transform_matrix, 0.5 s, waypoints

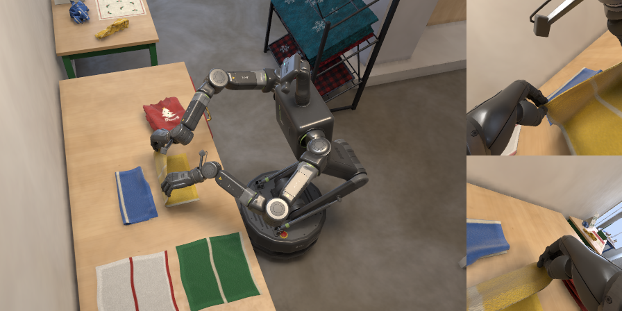R 689 -100 874, 11 -13 -99, 64 -75 17, 0, tips 14 62 114, 22 46 122, 4 49 122, -13 49 122, -28 51 109. L 689 140 894, 42 -7 -90, -89 15 -43, 0, tips 13 -51 120, 22 -55 126, 5 -57 127, -13 -49 122, -28 -51 109. Base. Camera 812 1135 2383, -23 -58 -78, -95 30 6
right matrix: 0.763 0.637 0.112 0.689 0.646 -0.752 -0.129 -0.100 0.002 0.171 -0.985 0.874; gripper: 0.000; thumb: 0.014 0.062 0.114; index: 0.022 0.046 0.122; middle: 0.004 0.049 0.122; ring: -0.013 0.049 0.122; little: -0.028 0.051 0.109
left matrix: -0.170 -0.891 0.421 0.689 -0.986 0.153 -0.072 0.140 0.000 -0.427 -0.904 0.894; gripper: 0.000; thumb: 0.013 -0.051 0.120; index: 0.022 -0.055 0.126; middle: 0.005 -0.057 0.127; ring: -0.013 -0.049 0.122; little: -0.028 -0.051 0.109
base: 0.000 0.000 0.000

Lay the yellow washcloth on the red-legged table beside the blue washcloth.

right matrix: 0.825 0.562 0.066 0.645 0.566 -0.819 -0.095 -0.100 0.001 0.115 -0.993 0.838; thumb: 0.019 0.073 0.107; index: 0.019 0.036 0.116; middle: 0.004 0.045 0.120
left matrix: -0.148 -0.822 0.551 0.632 -0.989 0.123 -0.083 0.144 0.001 -0.557 -0.831 0.848; thumb: 0.020 -0.074 0.105; index: 0.020 -0.033 0.115; middle: 0.005 -0.043 0.120
